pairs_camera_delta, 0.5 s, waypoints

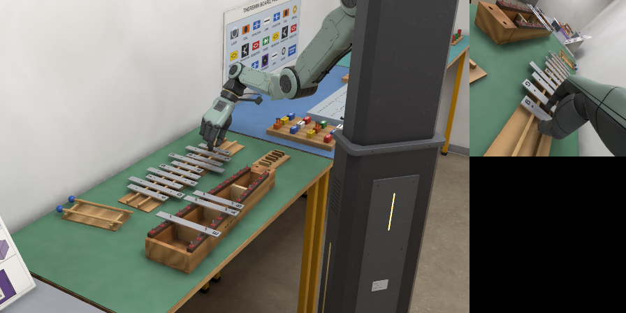R -71 -43 2244, -19 85 50, -52 34 -78, 15, tips 20 32 149, 21 80 150, 8 52 89, -14 48 80. Base. Camera 994, 3 -90 -44

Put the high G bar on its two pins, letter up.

position x=+1 y=+8 z=+6 rotation rx=+0.1 ry=+0.0 rz=+0.0 grip=+1 thumb thumb_x=+0 thumb_y=+0 thumb_z=+0 index index_x=+0 index_y=+0 index_z=+0 middle middle_x=+0 middle_y=+0 middle_z=+0 ring ring_x=+0 ring_y=+0 ring_z=+0 | base forward=+0 left=+0 turn_left=+0.0
